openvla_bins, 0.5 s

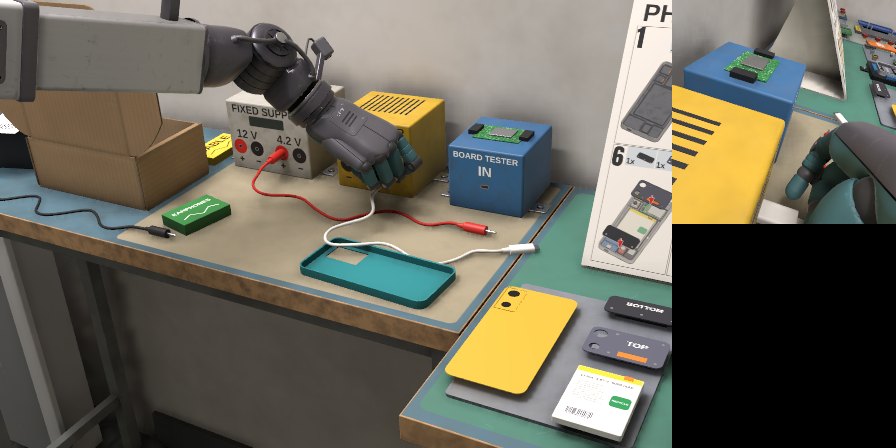R 70 -60 1126, 32 64 70, 80 21 -56, 9, tips 17 28 104, 18 68 106, 6 35 86, -9 33 81, -18 32 70. Base. Camera 505, -8 -88 -46

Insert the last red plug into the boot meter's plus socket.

144 128 91 136 175 150 25 128 128 128 128 128 128 128 128 128 128 127 126 128 128 128 128 128 128
